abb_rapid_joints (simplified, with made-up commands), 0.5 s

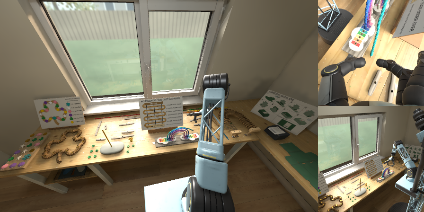R joints 24 56 -21 85 36 78 -85, 620 -310 100, -17 56 -81, 92 39 7, 27, tips 0 -26 158, 30 125 157, 0 24 160, -30 125 157. Torso joints 505. Base. Camera 24 187 906, 75 -14 -65, -19 -98 0
MoveAbsJ [24.0,56.0,-20.8,84.9,36.0,78.4,-84.6], v10, fine, tool0;
g_MoveTo 26.7;
Set_thumb [0.0,-26.1,157.7];
Set_index [30.3,124.8,156.5];
Set_middle [0.0,23.9,160.0];
Set_ring [-30.3,124.5,157.0];
Set_torso [504.9];
Set_base [0.0,0.0,0.0];

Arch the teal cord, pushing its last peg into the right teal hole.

MoveAbsJ [24.6,58.3,-20.1,82.6,36.5,77.4,-84.4], v50, fine, tool0;
g_MoveTo 26.6;
Set_thumb [0.0,-25.9,157.8];
Set_index [30.3,124.9,156.4];
Set_middle [0.0,24.6,159.9];
Set_ring [-30.3,124.7,156.8];
